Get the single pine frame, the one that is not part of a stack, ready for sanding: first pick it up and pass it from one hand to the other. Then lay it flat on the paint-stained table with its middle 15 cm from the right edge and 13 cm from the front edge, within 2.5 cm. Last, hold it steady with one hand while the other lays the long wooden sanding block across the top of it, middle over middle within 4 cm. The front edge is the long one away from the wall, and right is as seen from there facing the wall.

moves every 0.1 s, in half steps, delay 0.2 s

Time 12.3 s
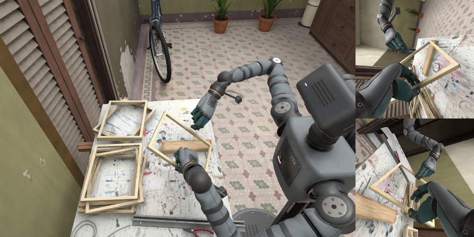C546 R514686416439579494481478404023t515529624i523566625m506567625r490540565l479539559e605652470 L497687367447580528469512406006t514464624i524443626m506442626r490457555l478458550e545693295

R491528495
R493518496
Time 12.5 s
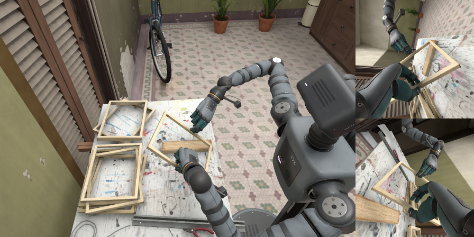C546 R513691415439579493479475405024t515528624i523567625m506566625r490540566l479539560e605652471 L497687367447580528469512406006t514464624i524443626m506442626r490457555l478458550e545692295

R495510497
hold
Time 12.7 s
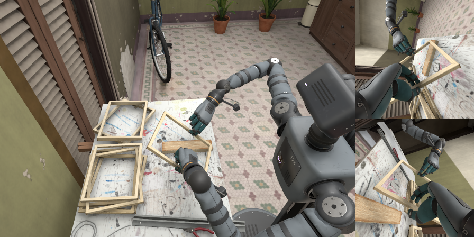C546 R512693415439579493479475406026t515526624i523567625m506567625r490540566l479539560e603653471 L497687367447580528469512406006t514464624i524443626m506442626r490457555l478458550e545692295

hold
Lt504484495
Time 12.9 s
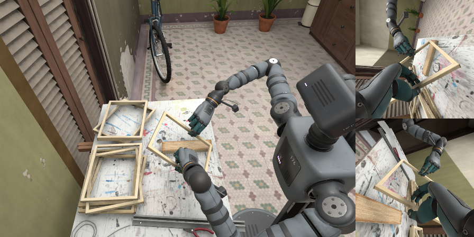C546 R512694415439579493479475405026t515526624i523567625m506567625r490540566l479539560e603653471 L497687367447580528469512406006t514464624i524443626m506442626r490457555l478458550e545692295

hold
Rt500505500i500496500m500496500
R501500498499500502500
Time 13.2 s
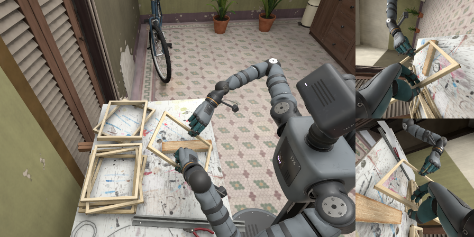C546 R512694415439579493479475405026t515526624i523567625m506567625r490540566l479539560e603653471 L497687367447580528469512406006t514464624i524443626m506442626r490457555l478458550e545692295

R500502500t500505500i500496500m500496500
Rt500504500i500496500m500496500
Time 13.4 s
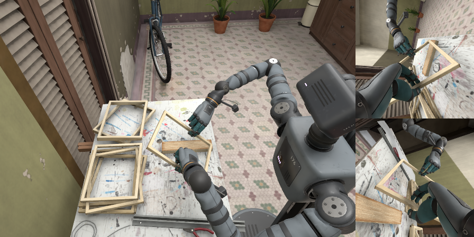C546 R512694415439579493479475405021t515529624i523565625m506565625r490540566l479539560e603653471 L497687367447580528469512406006t515465625i524444626m506443626r490457555l478458550e545692295

Rt500504500i500496500m500496500
Rt500505500i500495500m500496500
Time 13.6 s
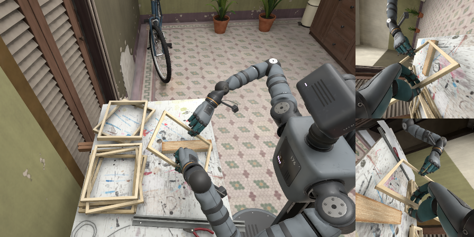C546 R511694415439579492479474406016t515531624i523563625m506562625r490540566l479539560e603653471 L497687367447580528469512406006t515465625i524444626m506443626r490457555l478458550e545692295

Rt500505500i500495500m500501500
Rt500503500i500495500
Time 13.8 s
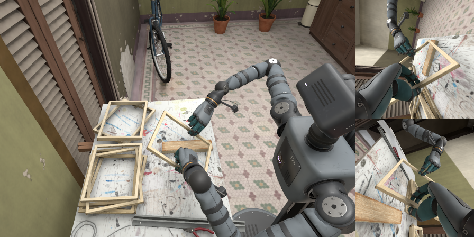C546 R511694415439579492479474406011t515534625i523560625m506561625r490540566l479539560e603653471 L497687367447580528469512406006t515464625i524444626m506442626r490457555l478458550e545692295

Rt500504498i500499499m500497499
Rt501510496i499496498m500494498r500500498l500500498
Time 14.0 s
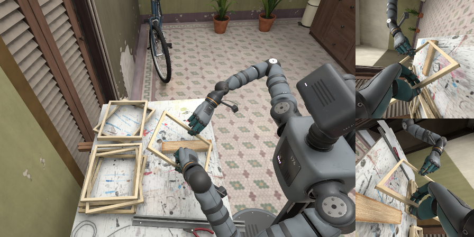C546 R511694415439579492479474406010t515535625i524558626m506561625r490540566l479539560e603653471 L497687367447580528469512406006t515465625i524444626m506443626r490457555l478458550e545692295

Rt501516494i498493497m500491497r500500497l501500497
Rt501517494i498492497r500500497
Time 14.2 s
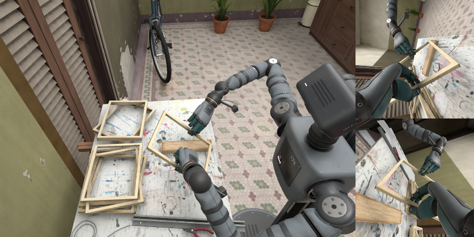C546 R511694415439579492479474406009t515536624i524558626m506560625r490540566l479539560e603653471 L497687367447580528469512406006t515465625i524444626m506443626r490457555l478458550e545692295

Rt502515495r500500497l501501497
Ri499491497r500500497
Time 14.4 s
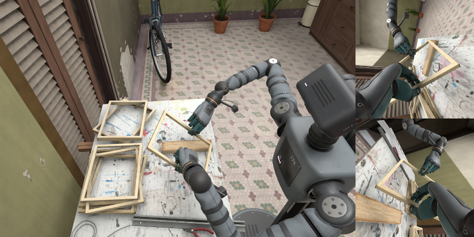C546 R511694415439579492479475406005t515538624i523558625m506559625r490540564l479539558e603653471 L497687367447580528469512406006t515465625i524444626m506443625r490457555l478458550e545692295

Rr500500497l500500498
Rr500500497l500500498
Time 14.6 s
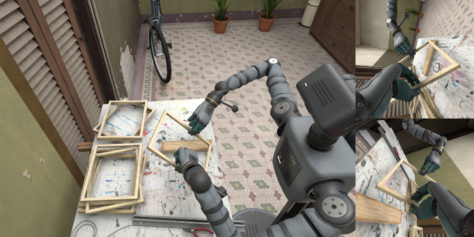C546 R511694415439579493479475406005t515538623i523558625m507559625r490540562l479540556e603653471 L497687367447580528469512406006t515465625i524444626m506443625r490457555l478458550e545692295

hold
Rr500501497l500501498
hold
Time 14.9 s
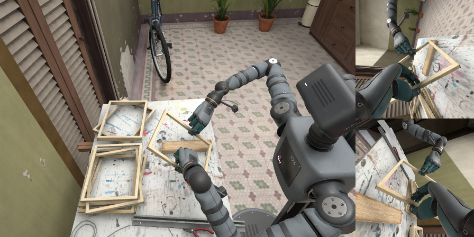C546 R511694415439579493479475406005t515538624i524558625m507559625r490540559l479541553e603653471 L497687367447580528469512406006t515465625i524444626m506443625r490457555l478458550e545692295

Lt502491497i499505498m500505497
R502498496497498501500m499493496r500501499l500501498 Lt500499500i500501500m500501500
L504500497503502499500t500501500i500499500m500499500
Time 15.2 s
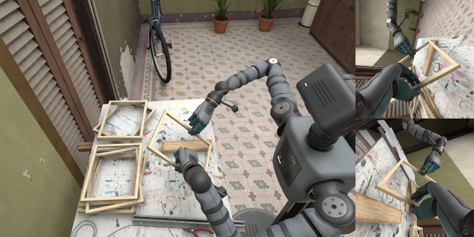C546 R511694415439579493479475406005t515538624i524558625m507559625r490541557l478541552e603653471 L497687367447580528469512406007t515465625i524444626m506443625r490457555l478458550e545692295

Lt500501500i500498500m500498500
Rt503514495r499501499 L505496496500500500500t500501500i500497500m500497500
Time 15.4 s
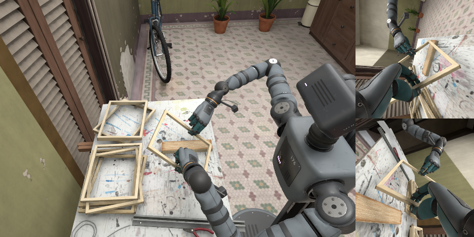C546 R511694415439578491479474406005t515538624i524558625m506558625r490541557l478542551e603653471 L497687367447580529469513406009t514467625i524443626m506442626r490457555l478458550e545693295

L510486494t500502500i500497500m500497500
L517476489t501507499i500492500m500493500r500502504l501501503
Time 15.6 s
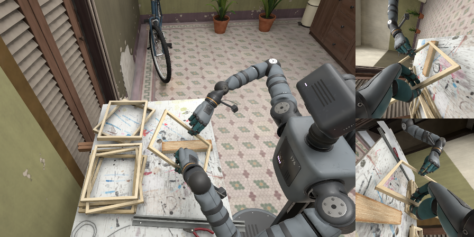C546 R511694415439579491480474406005t515538624i524558625m506559625r490542556l478542551e603653471 L497687367447580529468513406012t514468625i524442626m506440626r490457555l478458550e545693295

L524468486t501505500r500501503l500501503
R505500503500502500500 L525464479t501503500r500502506l501502506
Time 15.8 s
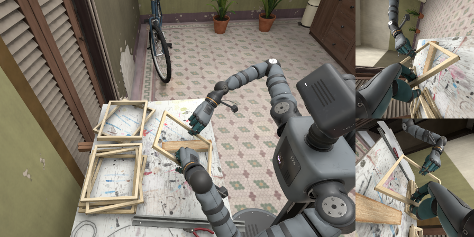C546 R511694415439578491480474406004t515538624i524556625m506559625r490542556l478542551e603653471 L499685366447580529469513406017t514470625i524439626m506438626r490457556l478458551e545692294

R508502511499508497500 L522466471r500501504l500501503
R512504520496512495500 L520474472
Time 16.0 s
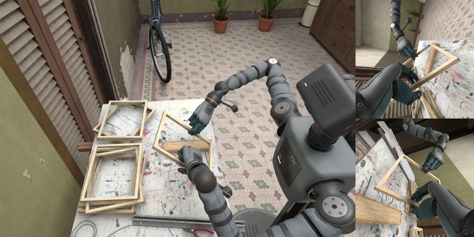C546 R512694415439579491479473406004t515539623i524557625m506559625r490542556l478542551e603653471 L501681364447580529468513406026t515473625i524433626m506432626r490459559l478460554e544690293

R512508532494516494500t503511496m499489495r500501500 L513480473499498502500i499506499m500506498r500500502l500500502
R514510546492522493500t502507497i497488495 L506486476i498512498m500511497r500500502
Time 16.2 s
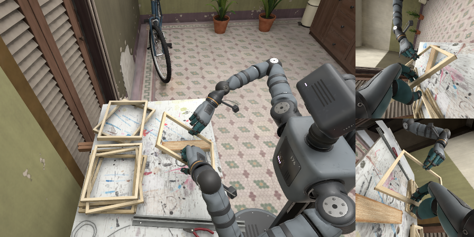C546 R513694417440580492474471408005t516543622i524561626m507565626r490542556l478542551e605652470 L504678362447580529468513406035t515473625i525422627m506423628r490459562l478460556e544689291

R518516560490528493500t501508497i498488496m499485495e539492491 L500490479i498518497m500517495r500500502
R521518571490532490500e544494490 Li497525496m499523493r500500502l501500501
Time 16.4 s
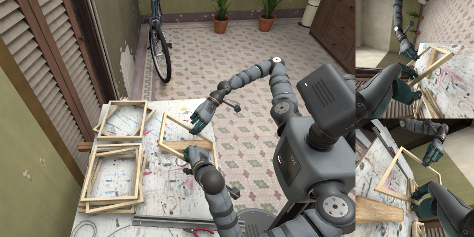C546 R515695420442581492467468411006t517547621i524566627m507571628r490543556l478542551e608650470 L505678362447580529468513406042t515473625i525416627m507417629r490459564l478460558e544689291

R524514561485532490500i499492498m500487496 Li499512497m499511496r500500502l501500501
R526512557485532490500t503514494i498492497m500492497 Li500498501m500498501
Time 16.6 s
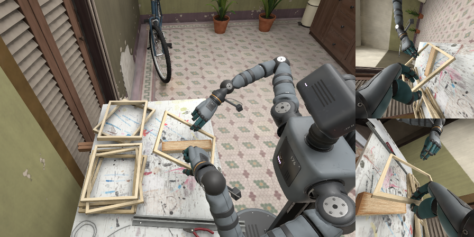C546 R516697427443582496458467416005t515541623i524560626m506562626r490543556l478542551e614650469 L504676359446580528469512406021t515473625i523437625m507437624r490459564l478460558e544688290

R525512555485530490500t502516493i498494498 Li501495501m500495502l500501501
R525512555485530490500m499495498 Li500496501
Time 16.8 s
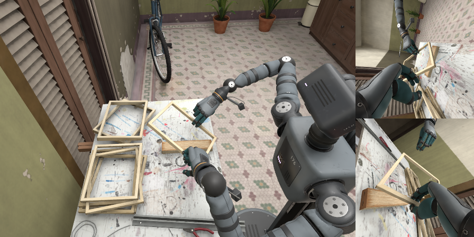C546 R519698434446584498446464424004t516541623i524559625m507560626r490543556l478542551e619649467 L504676359447580528469512406020t515473625i523438624m506438624r490459566l479460559e544688290

R525512555485532490500 Li500498500
R524514552485532490500t502513495
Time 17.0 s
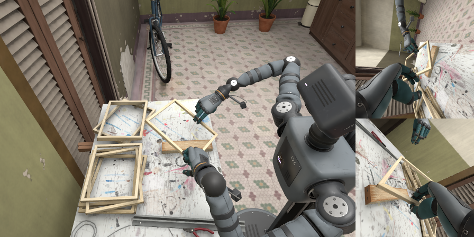C546 R522700440450586498436462433004t516542623i524560626m507561626r490543556l478542551e623648466 L504676359447580528469512406023t515473625i524435625m506434625r490459566l479461559e544688290

R522516551485530490500
R522516548485530490500t502514494
